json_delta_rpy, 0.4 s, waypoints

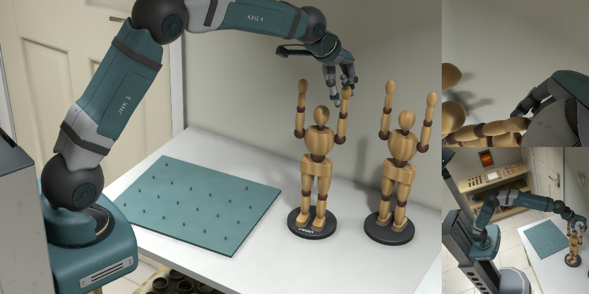R 721 -45 391, 8 -26 -96, 96 28 1, 27, tips 15 17 124, 16 75 125, 7 44 72. Camera -395 -1052 1194, 51 67 -54, 80 -60 0

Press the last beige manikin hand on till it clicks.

{"arm": {"position": {"x": -16.6, "y": 26.3, "z": 24.3}, "rotation": {"roll": -3.8, "pitch": -1.4, "yaw": 6.8}, "grip": 0.37, "thumb": {"thumb_x": -0.4, "thumb_y": -4.5, "thumb_z": 0.3}, "index": {"index_x": -0.5, "index_y": 6.3, "index_z": 0.5}, "middle": {"middle_x": 0.0, "middle_y": -0.1, "middle_z": 2.8}}}
